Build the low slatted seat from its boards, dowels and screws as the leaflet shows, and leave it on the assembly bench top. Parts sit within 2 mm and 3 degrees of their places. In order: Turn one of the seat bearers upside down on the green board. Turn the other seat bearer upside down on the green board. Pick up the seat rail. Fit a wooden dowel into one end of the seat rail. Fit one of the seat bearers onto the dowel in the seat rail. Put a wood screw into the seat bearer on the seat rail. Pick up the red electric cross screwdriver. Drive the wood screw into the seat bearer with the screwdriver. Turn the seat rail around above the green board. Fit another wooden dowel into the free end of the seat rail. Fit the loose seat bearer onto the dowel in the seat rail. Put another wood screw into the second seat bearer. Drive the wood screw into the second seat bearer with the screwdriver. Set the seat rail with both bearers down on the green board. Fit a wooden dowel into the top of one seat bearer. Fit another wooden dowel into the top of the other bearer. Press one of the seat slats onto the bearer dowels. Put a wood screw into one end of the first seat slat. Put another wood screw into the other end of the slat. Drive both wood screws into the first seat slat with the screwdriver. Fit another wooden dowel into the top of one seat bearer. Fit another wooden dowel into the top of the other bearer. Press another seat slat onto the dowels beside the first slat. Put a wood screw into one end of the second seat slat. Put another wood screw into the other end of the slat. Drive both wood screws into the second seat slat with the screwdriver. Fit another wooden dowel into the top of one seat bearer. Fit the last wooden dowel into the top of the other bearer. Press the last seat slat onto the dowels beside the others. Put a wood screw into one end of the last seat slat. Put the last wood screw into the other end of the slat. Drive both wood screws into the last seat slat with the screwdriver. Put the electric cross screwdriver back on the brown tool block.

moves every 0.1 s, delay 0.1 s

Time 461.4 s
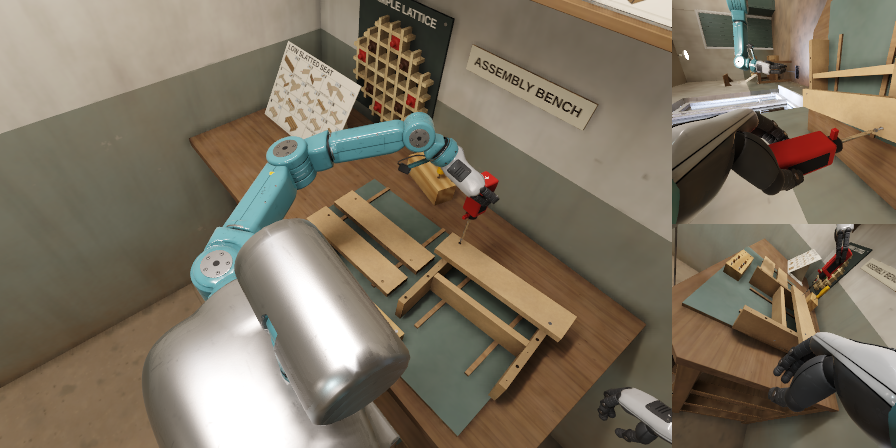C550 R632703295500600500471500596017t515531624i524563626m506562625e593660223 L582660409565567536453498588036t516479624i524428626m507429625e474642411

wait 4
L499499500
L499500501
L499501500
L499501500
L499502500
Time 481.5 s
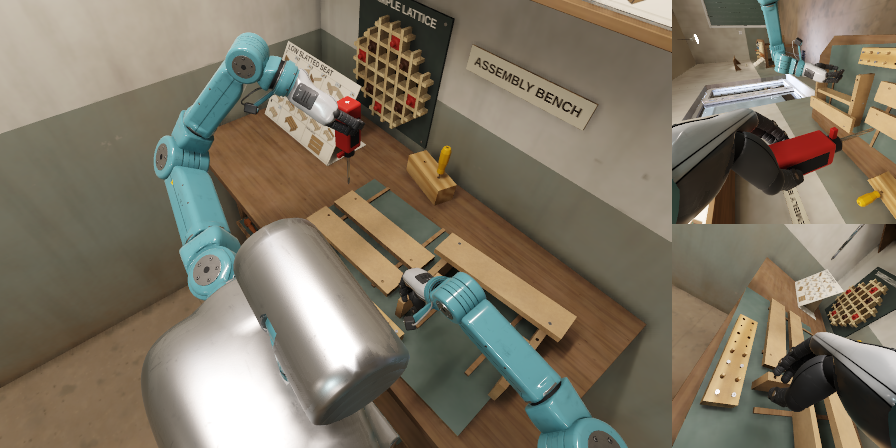C550 R538697357500600500473500596017t515531624i524563626m506562625e588663277 L501616415561562549437500578036t516479624i524428626m506429625e413637407

R465522523e477511530 L476517502500497500500
R474525517 L487520501
R482527512 L496519500
R491525506 L500512499
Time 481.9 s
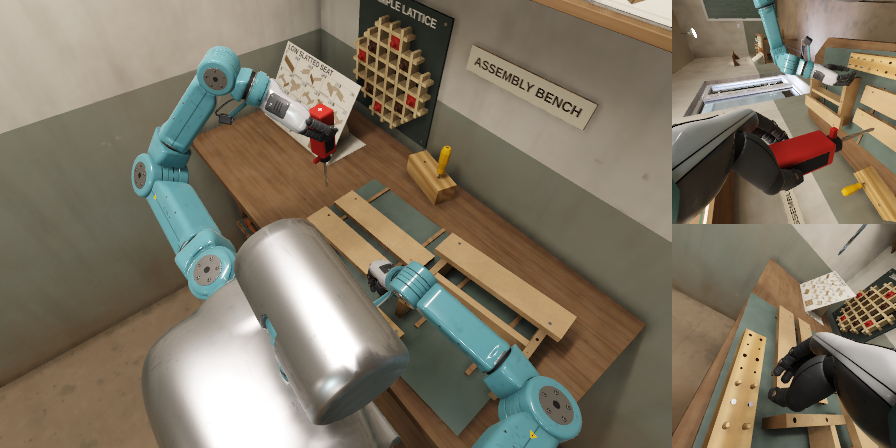C550 R523706367500600500473500596017t515531624i524563626m506562625e578667291 L490622417559561552434500575036t516479624i524428626m506429625e403643400

R498521502
R500513499
hold
hold
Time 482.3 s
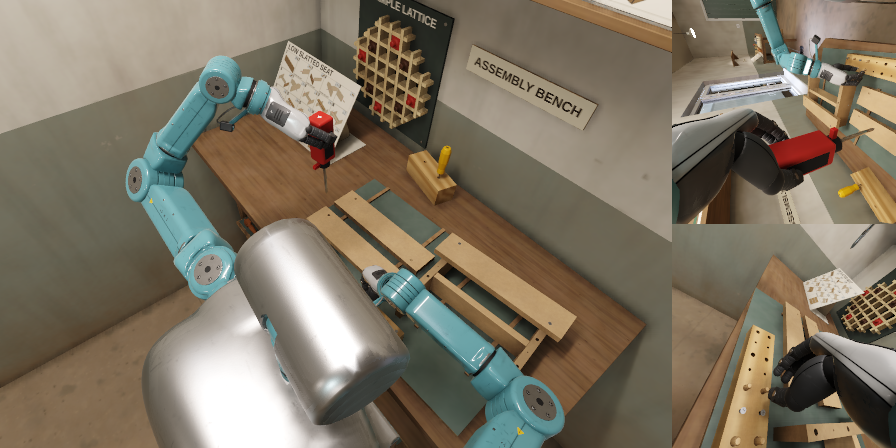C550 R521715369500600500473500596017t515531624i524563626m506562625e576672291 L490625416559562552434500575036t516479624i524428626m506429625e401644399

hold
hold
R501509499
R501517498
R501518498
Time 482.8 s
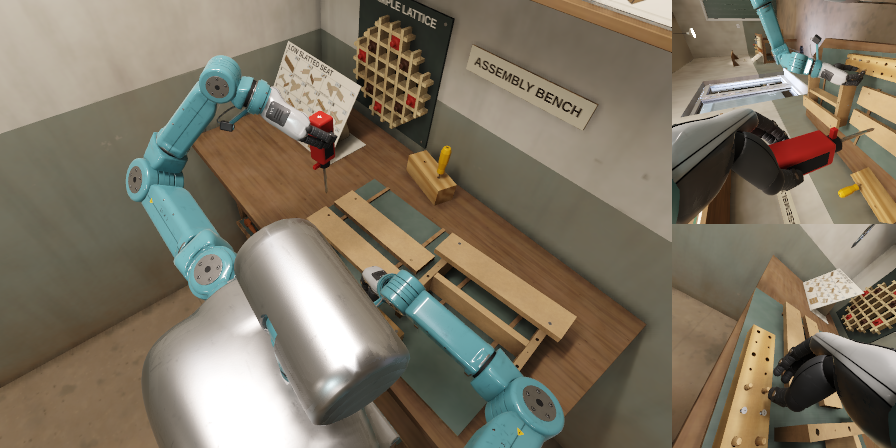C550 R520716369500600500473500596017t515531624i524563626m506562625e576673291 L490625416559562552434500575036t516479624i524428626m506429625e401644399

R500514499
R500508500
hold
hold
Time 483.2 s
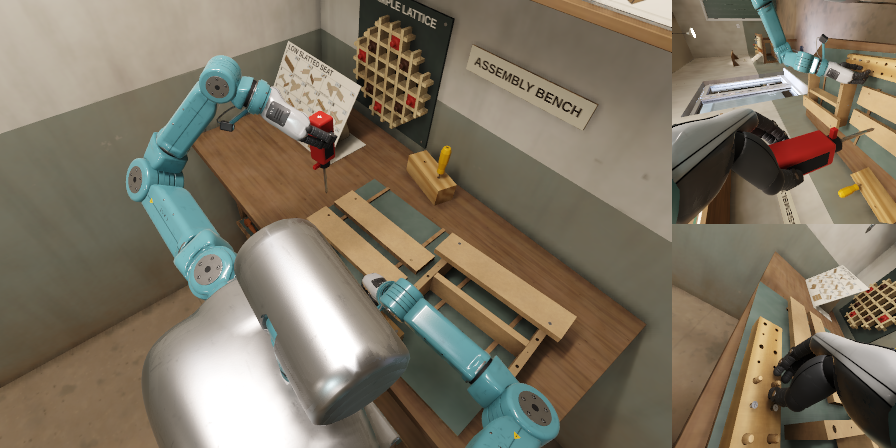C550 R521722368500600500473500596017t515531624i524563626m506562625e575676290 L490625416559562552434500575036t516479624i524428626m506429625e401644399

R500500499
hold
Rt500504500i500494500m500495500
hold
Rt500504500i500494499m500495500
Rt500504500i500493499m500495500
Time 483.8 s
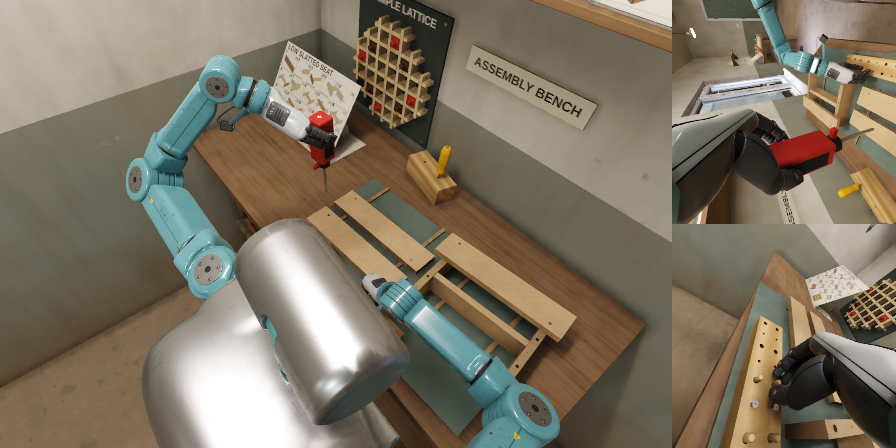C550 R521722368500600500473500596010t515534624i524559626m506559625e575676290 L490625416559562552434500575036t516479624i524428626m506429625e401644399

Rt500504500m500495500
Rt500504500i500496500m500495500
Rt500504500i500497500m500496500
Rt500502499i500500499m500500499
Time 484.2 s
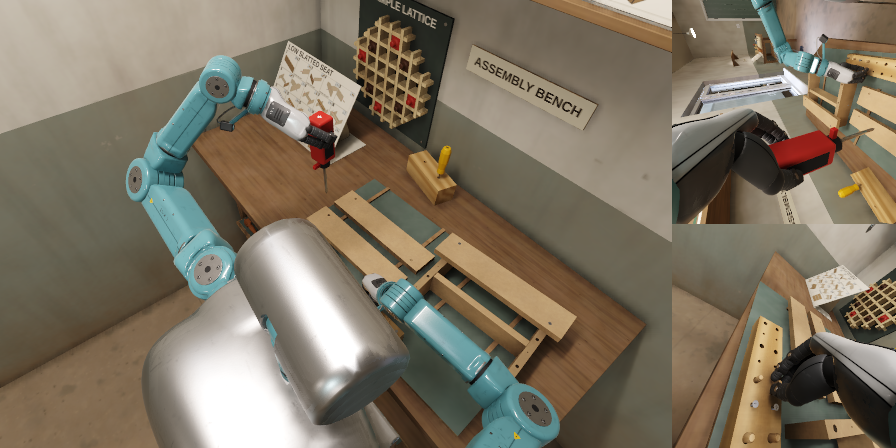C550 R521722368500600500473500596001t515537624i524553625m506553626e575676290 L490625416559562552434500575036t516479624i524428626m506429625e401644399

Ri499500499m500500499
hold
R500499500t500503499i500498500m500498499
R500496500
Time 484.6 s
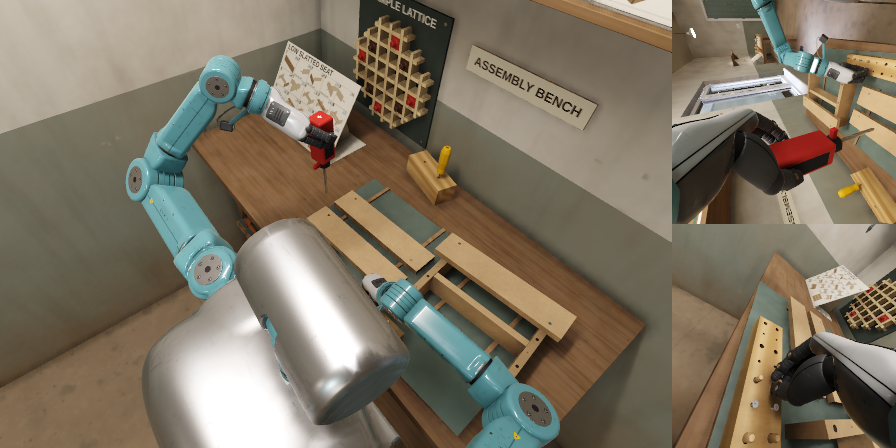C550 R521722368500600500473500596000t515538624i524553625m506553625e575676290 L490625416559562552434500575036t516479624i524428626m506429625e401644399

R500492500
R500489500
R500485500
R500481500
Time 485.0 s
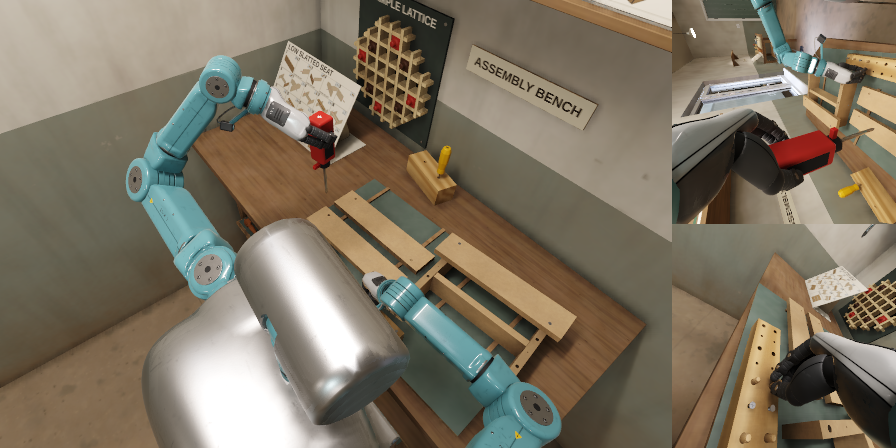C550 R521719368500600500473500596000t515539624i524552625m506553625e576675290 L490625416559562552434500575036t516479624i524428626m506429625e401644399

R502476499e505484503
R505471499
R516468496500501500500
R530468491
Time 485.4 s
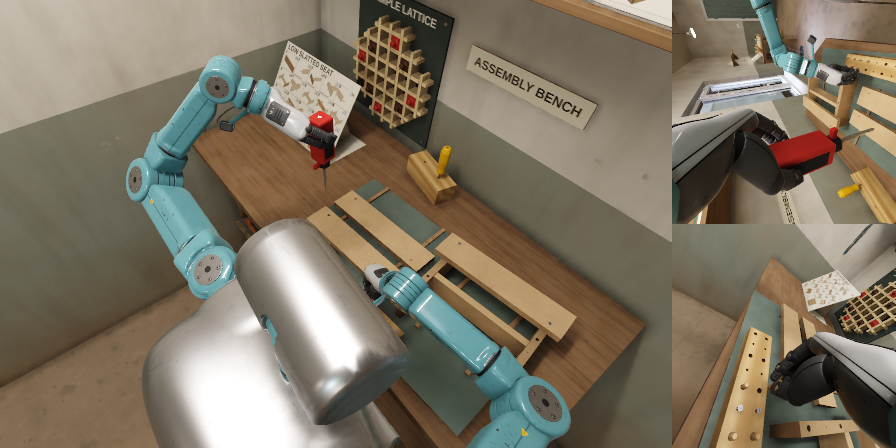C550 R522710368500600500473500596000t515539624i524552625m506553625e577669291 L490625416559562552434500575036t516479624i524428626m506429625e401644399

R542470488499501500500
R550474486499501500500
R554478485500501500500
R557482484500502500500
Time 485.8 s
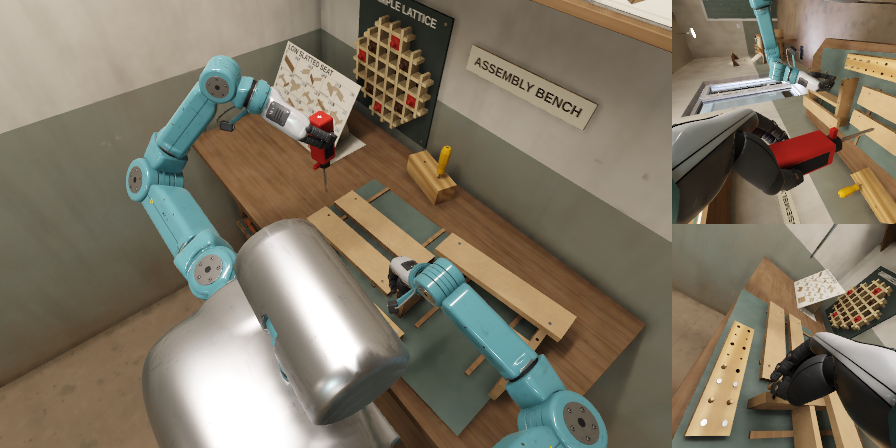C550 R538697364500600500474500597000t515539624i524552625m506553625e586662282 L490625416559562552434500575036t516479624i524428626m506429625e401644399

R558486484
R558489484
R559492484500501500500e511493469
R559495483
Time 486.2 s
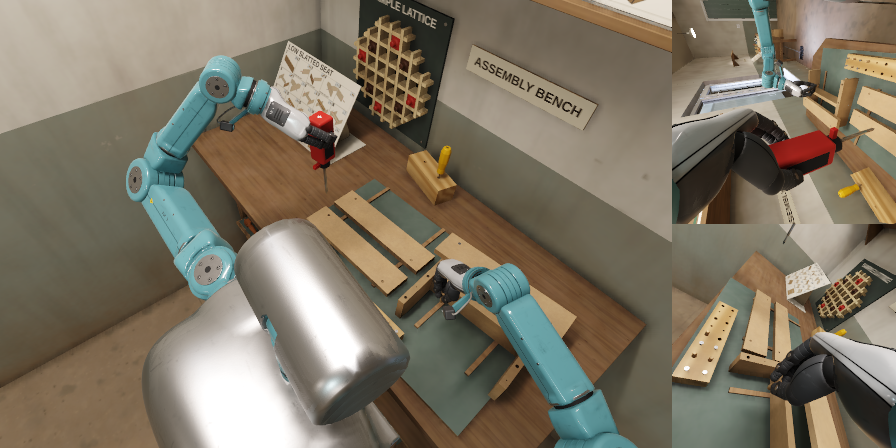C550 R562691357500600500476500597000t515539624i524552625m506553625e593659268 L490625416559562552434500575036t516479624i524428626m506429625e401644399

R559498483
R559502483499501500500
R558506484499502500500
R555509484
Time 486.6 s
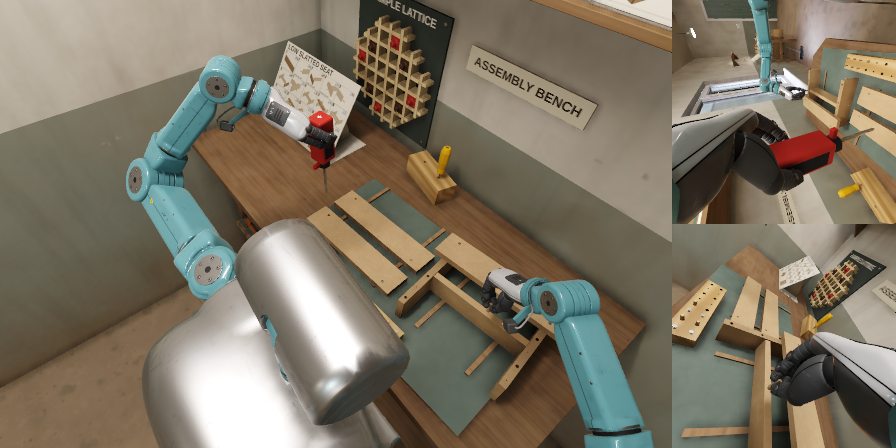C550 R586690350500600500477500597000t515539624i524552625m506553625e595658258 L490625416559562552434500575036t516479624i524428626m506429625e401644399

R550513486500501499500
R544516488500501499500
R535518490500501499500
R525520492
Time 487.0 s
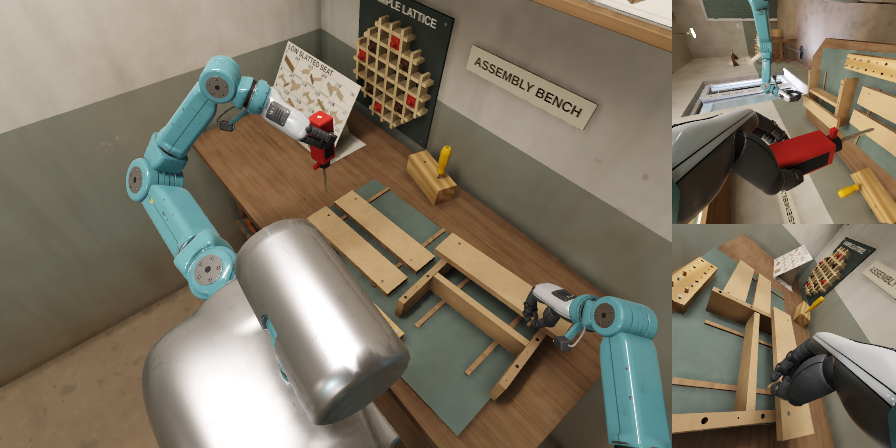C550 R608695344500600500479500598000t515539624i524552625m506553625e596660254 L490625416559562552434500575036t516479624i524428626m506429625e401644399

R515520495500501499500
R507518499
R502513500
R500506500
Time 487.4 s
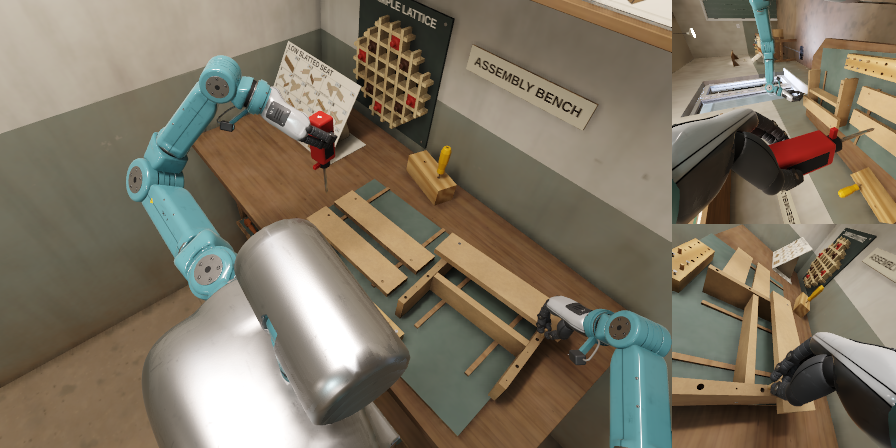C550 R615703342500600500480500598000t515539624i524552625m506553625e595663254 L490625416559562552434500575036t516479624i524428626m506429625e401644399

hold
hold
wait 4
R499502500501500501500e500499498
R499505500503500502500e500502496
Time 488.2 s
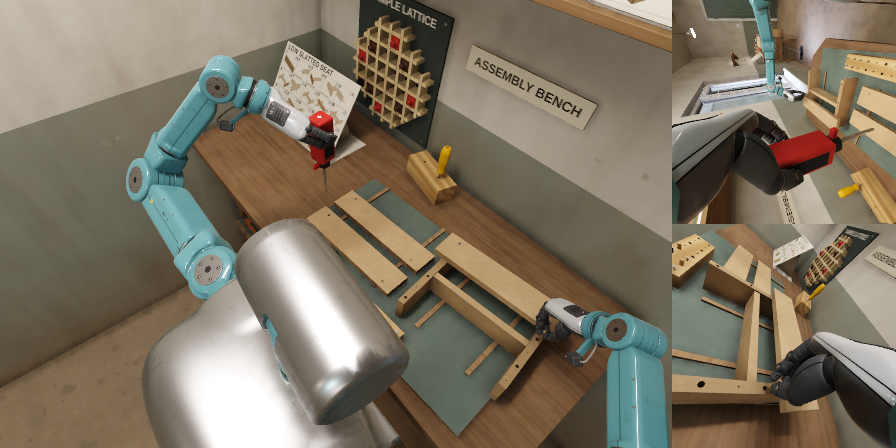C550 R615704342501600500480500598000t515539624i524552625m506553625e595664254 L490625416559562552434500575036t516479624i524428626m506429625e401644399

R500505500503500502500
R500505499502500502500
hold
hold
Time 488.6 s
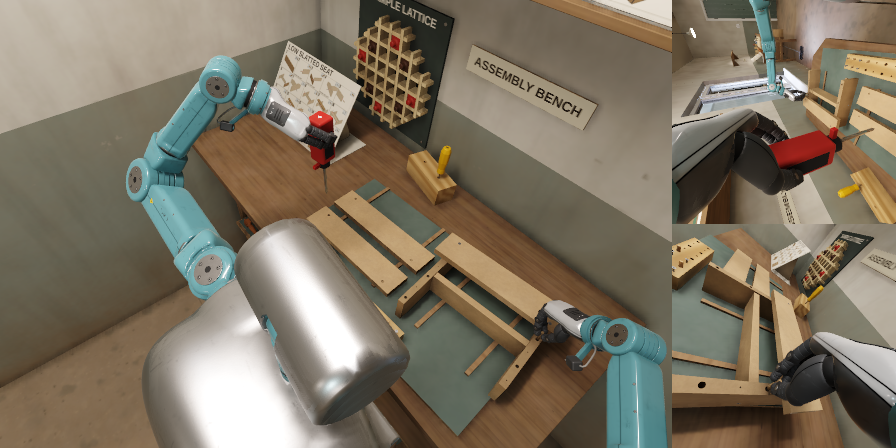C550 R615706342498600503480497598000t515539624i524552625m506553625e595665253 L490625416559562552434500575036t516479624i524428626m506429625e401644399

hold
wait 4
R501501500
hold
R500502500
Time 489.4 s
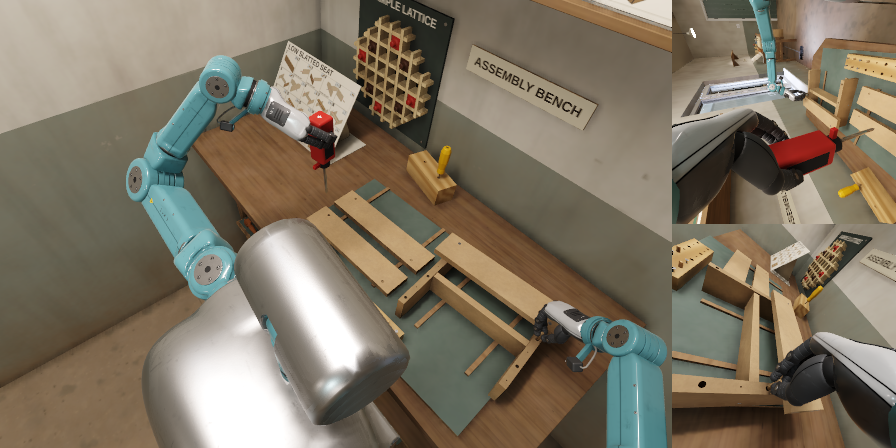C550 R615707342498600503480496598000t515539624i524552625m506553625e595665253 L490625416559562552434500575036t516479624i524428626m506429625e401644399

R500503500
R500503500
R500503500
R500503500
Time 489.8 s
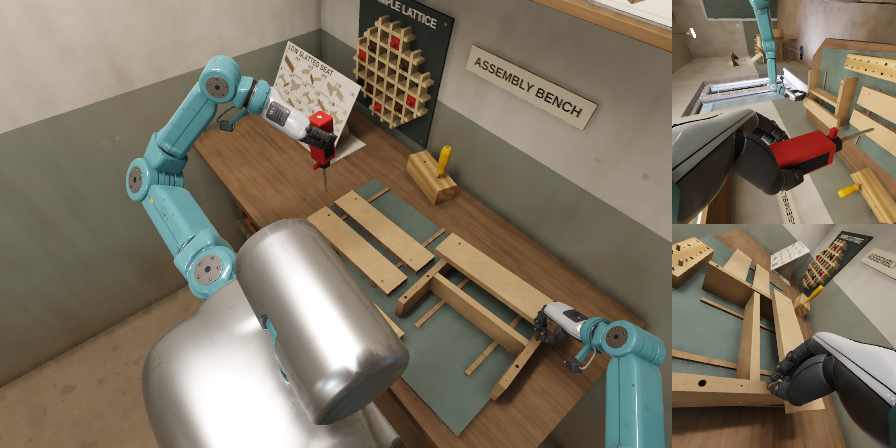C550 R615708342498600503480496598000t515539624i524552625m506553625e594666253 L490625416559562552434500575036t516479624i524428626m506429625e401644399

R500503499
R500502500
hold
hold
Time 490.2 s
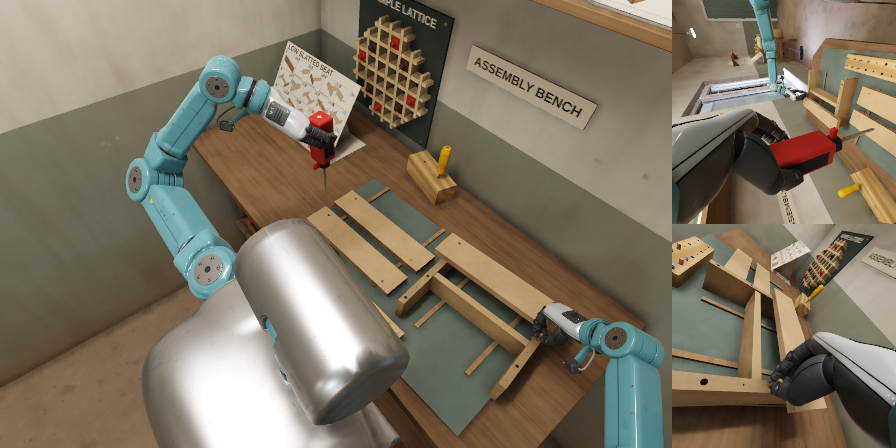C550 R615708342498600503480496598000t515538624i524552625m506552624e594666253 L490625416559562552434500575036t516479624i524428626m506429625e401644399

R500499500
R500497500
R500495500
R500493500
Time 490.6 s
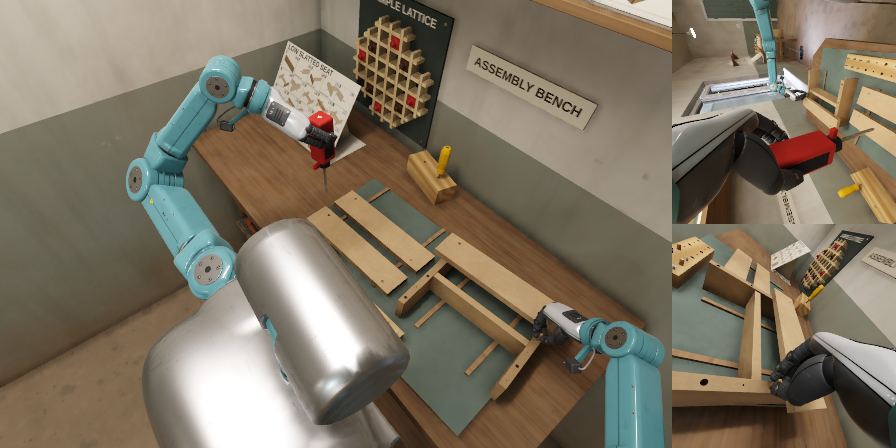C550 R615708342497600503480496598000t515538624i524552625m506552624e594666253 L490625416559562552434500575036t516479624i524428626m506429625e401644399

hold
hold
hold
Rt500501500
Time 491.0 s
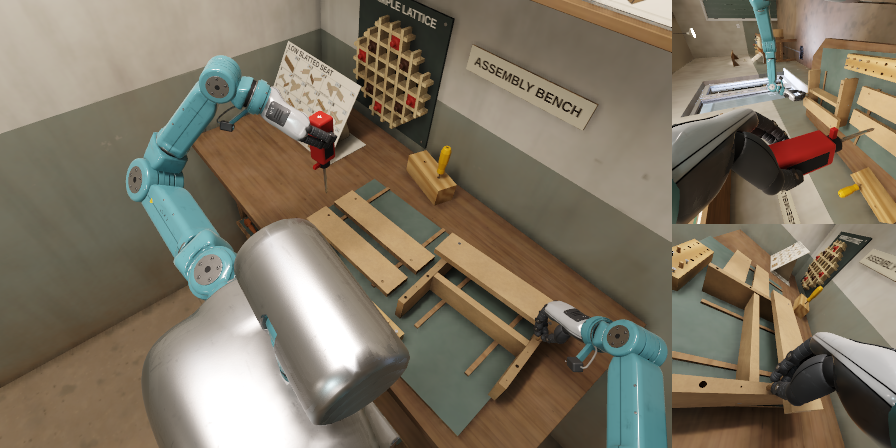C550 R615706342497600503480496598000t515539624i524551625m506552624e595665253 L490625416559562552434500575036t516479624i524428626m506429625e401644399

hold
hold
hold
hold
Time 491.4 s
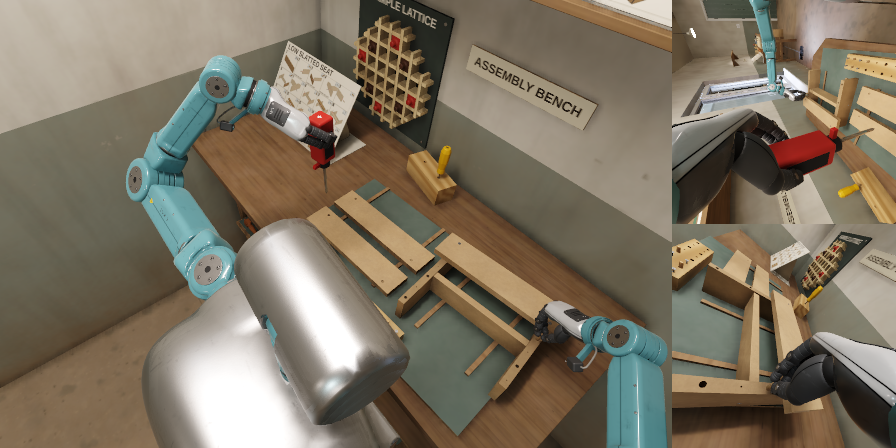C550 R615706342497600503480496598000t515539624i524551625m506552624e595665253 L490625416559562552434500575036t516479624i524428626m506429625e401644399

hold
hold
hold
R501500500502500500500
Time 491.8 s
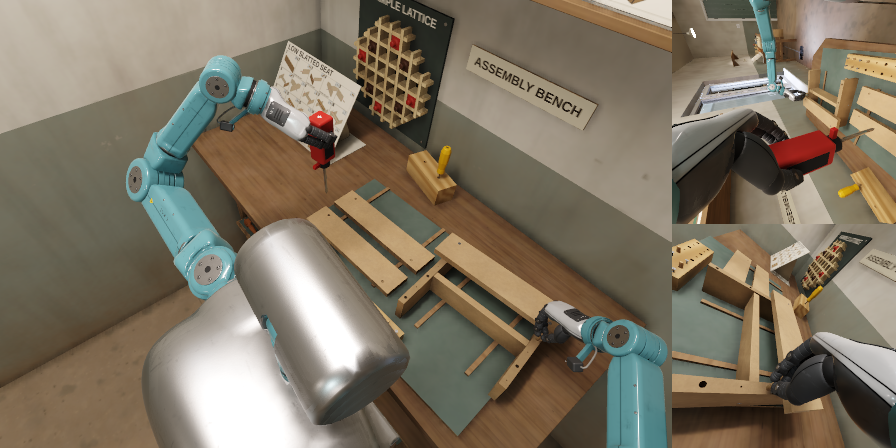C550 R615706342498600503480496598000t515539624i524551625m506552624e595665253 L490625416559562552434500575036t516479624i524428626m506429625e401644399

R502500501504500501500
R502501500504500501500
R501501500503500501500
R501501500502500500500
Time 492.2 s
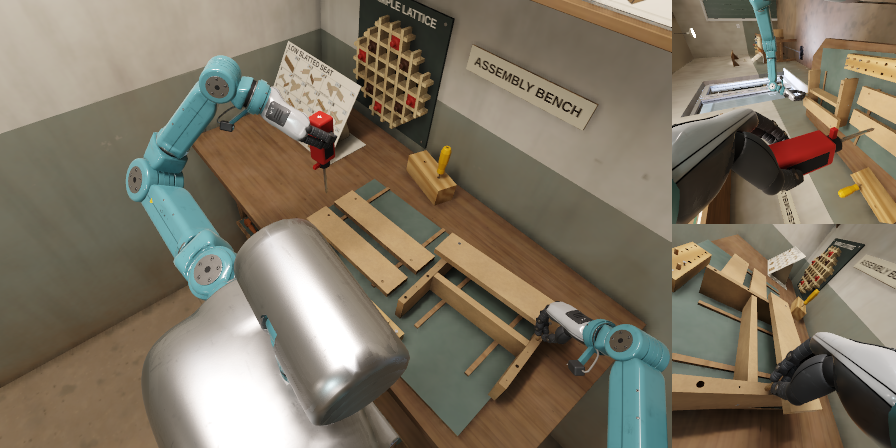C550 R615706342496600508480492598000t515539624i524551625m506552624e594666252 L490625416559562552434500575036t516479624i524428626m506429625e401644399

hold
Ri499499500
hold
hold
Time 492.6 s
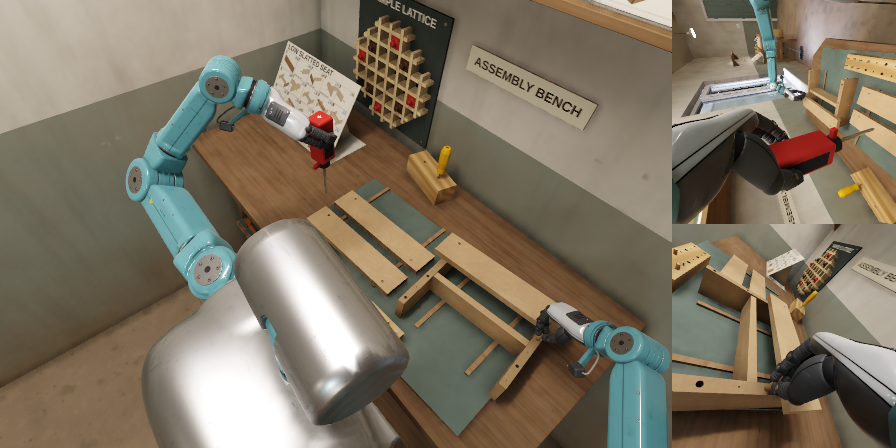C550 R616706342497600509480490597000t515539624i524552625m506552624e594667251 L490625416559562552434500575036t516479624i524428626m506429625e401644399

hold
L500499500
hold
hold
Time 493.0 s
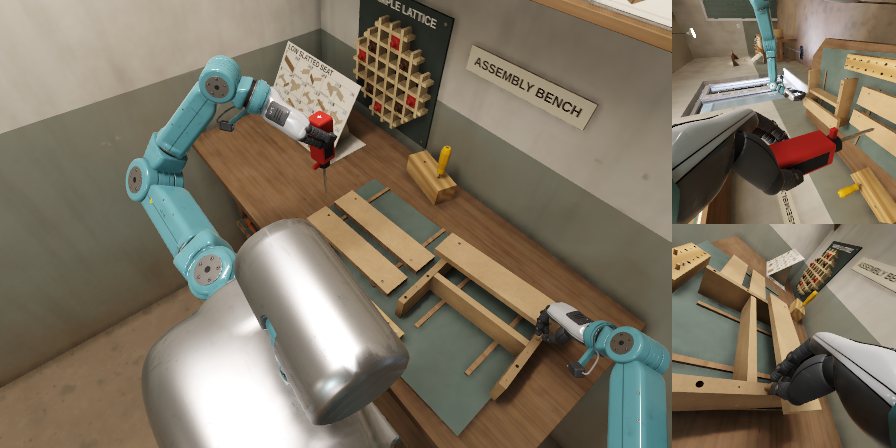C550 R616706342497600509480490597000t515539624i524552626m506552624e594667251 L490625416559562552434500575036t516479624i524428626m506429625e401644399

hold
hold
hold
hold
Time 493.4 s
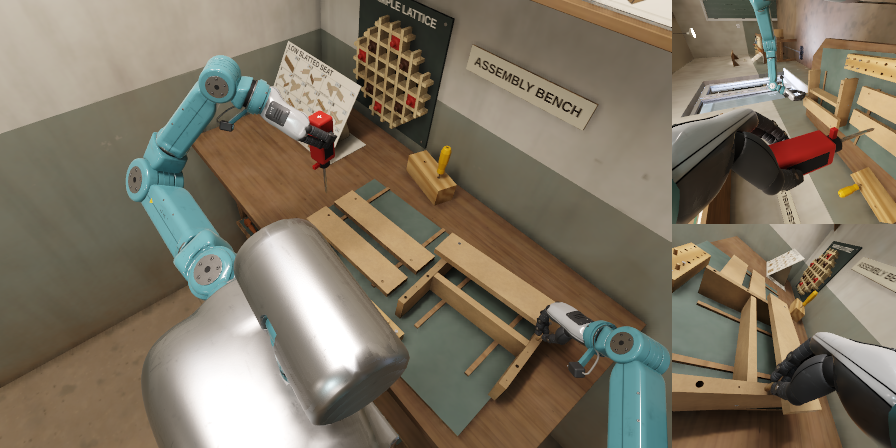C550 R616706342497600509480490597000t515539624i524552626m506552624e594667251 L490625416559562552434500575036t516479624i524428626m506429625e401644399

hold
hold
R501500501
R501499501
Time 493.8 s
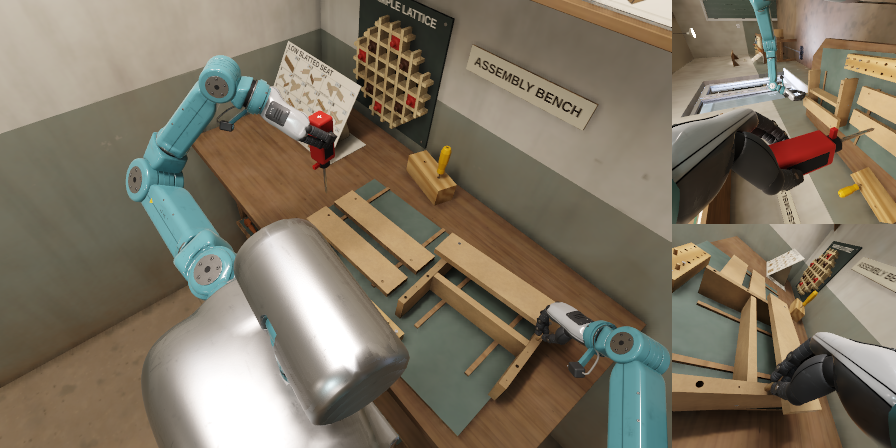C550 R616706342496600509480490597000t515539624i524552626m506552624e594667251 L490625416559562552434500575036t516479624i524428626m506429625e401644399

R500500501
R500502501
R500503500
R500504500
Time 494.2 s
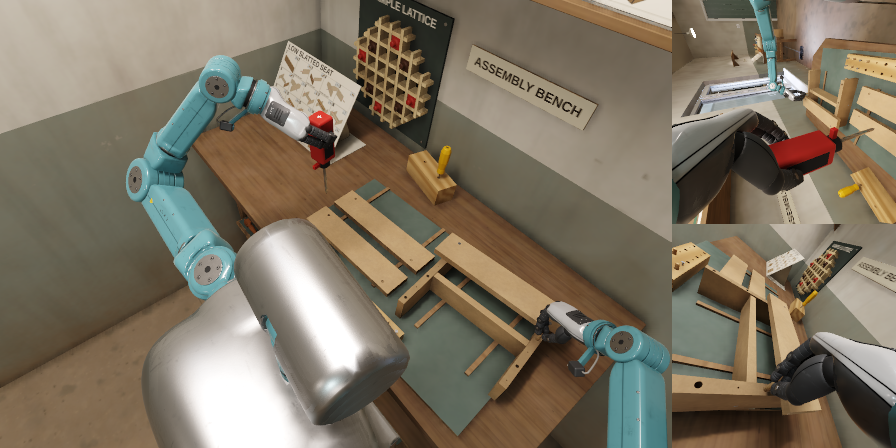C550 R616706343497600509480490597000t515538624i524552626m506552624e594667252 L490625416559562552434500575036t516479624i524428626m506429625e401644399

R500504500
R500504500
hold
hold
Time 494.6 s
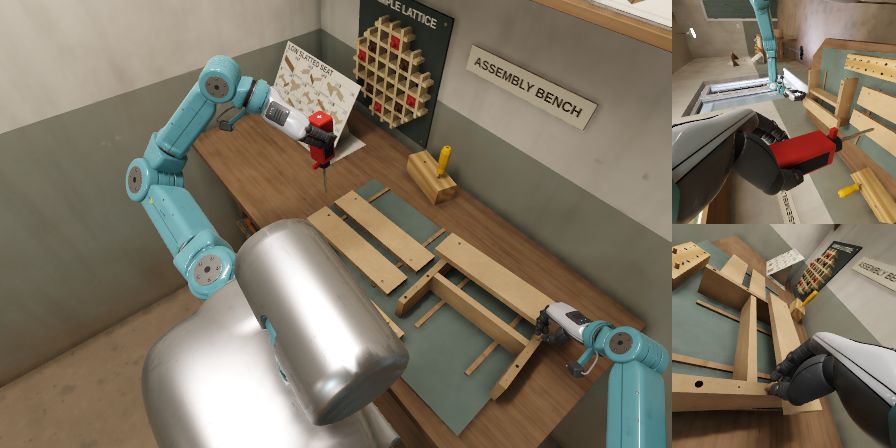C550 R616707343497600509480490597000t514538624i524552626m506552624e594667251 L490625416559562552434500575036t516479624i524428626m506429625e401644399

hold
hold
hold
hold
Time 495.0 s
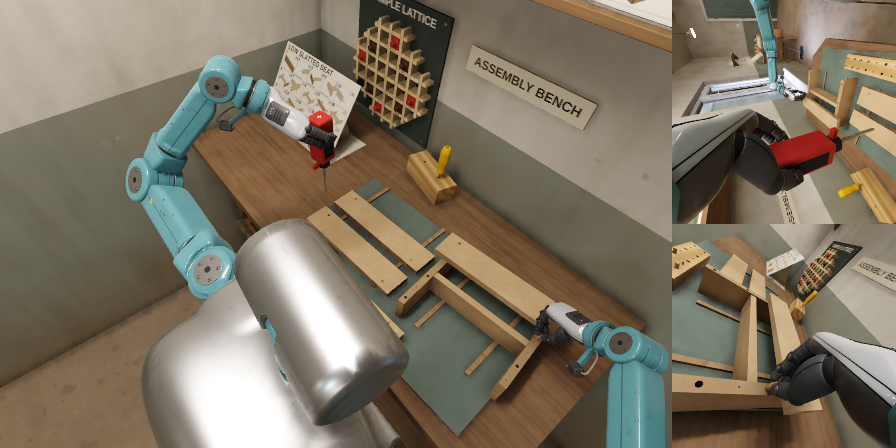C550 R616707343497600509480490597000t514538624i524552626m506552624e594667251 L490625416559562552434500575036t516479624i524428626m506429625e401644399

R500501500
R500499500
R500497500
R500496500
